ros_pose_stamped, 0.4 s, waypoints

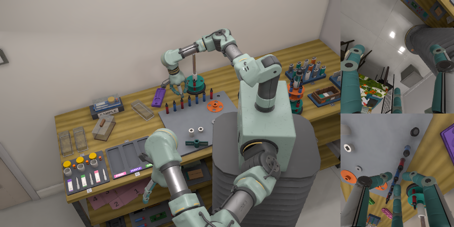R 384 -498 130, -20 6 -98, 25 -96 -11, 26, tips 0 -21 147, 18 11 146, -18 10 146. L 337 301 464, 0 0 -100, 0 -100 0, 142, tips 0 82 147, 71 -41 147, -71 -41 147. Base. Camera 193 857 1429, 13 -67 -73, -99 -11 -8
right_pose: {position: {x: 0.3842, y: -0.4977, z: 0.1302}, orientation: {x: -0.986, y: -0.130, z: 0.098, w: 0.042}}
right_gripper: {position: 0.0257}
right_thumb: {thumb_x: 0.0000, thumb_y: -0.0210, thumb_z: 0.1466}
right_index: {index_x: 0.0179, index_y: 0.0106, index_z: 0.1461}
right_middle: {middle_x: -0.0179, middle_y: 0.0104, middle_z: 0.1464}
left_pose: {position: {x: 0.3373, y: 0.3013, z: 0.4637}, orientation: {x: 1.000, y: 0.000, z: -0.001, w: 0.000}}
left_gripper: {position: 0.1421}
left_thumb: {thumb_x: 0.0000, thumb_y: 0.0820, thumb_z: 0.1466}
left_index: {index_x: 0.0711, index_y: -0.0410, index_z: 0.1465}
left_middle: {middle_x: -0.0711, middle_y: -0.0410, middle_z: 0.1465}
base: {forward: 0.0000, left: 0.0000, turn_left: 0.000}

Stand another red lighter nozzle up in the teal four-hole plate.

right_pose: {position: {x: 0.3869, y: -0.4954, z: 0.0724}, orientation: {x: -0.985, y: -0.129, z: 0.102, w: 0.042}}
right_gripper: {position: 0.0260}
right_thumb: {thumb_x: 0.0000, thumb_y: -0.0213, thumb_z: 0.1467}
right_index: {index_x: 0.0181, index_y: 0.0108, index_z: 0.1463}
right_middle: {middle_x: -0.0180, middle_y: 0.0103, middle_z: 0.1462}
left_pose: {position: {x: 0.3378, y: 0.3014, z: 0.4636}, orientation: {x: 1.000, y: 0.000, z: 0.000, w: 0.001}}
